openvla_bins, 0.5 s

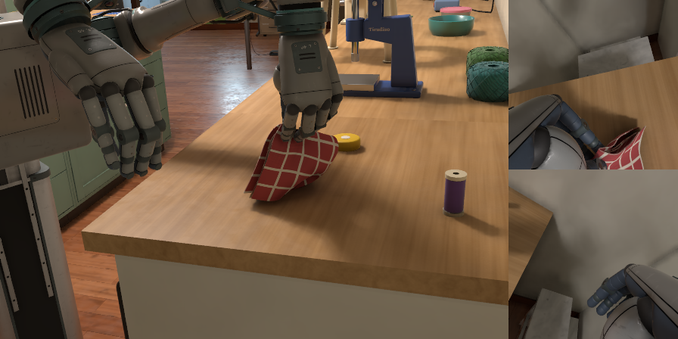R -128 -17 596, 7 93 37, 76 19 -62, 46, tips 15 17 122, 21 78 123, 4 78 123, -13 78 120, -27 80 107. L 48 -51 788, -6 62 78, -20 -77 60, 1, tips 12 -36 123, 21 -52 120, 2 -52 124, -13 -48 120, -27 -49 105. Camera 354, -6 -93 -37

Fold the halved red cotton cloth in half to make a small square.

128 128 128 128 128 128 126 128 128 128 128 128 128 128 128 128 128 128 128 128 128 128 139 172 111 125 129 127 0 128 128 128 128 128 128 128 128 128 128 128 128 128 128 128
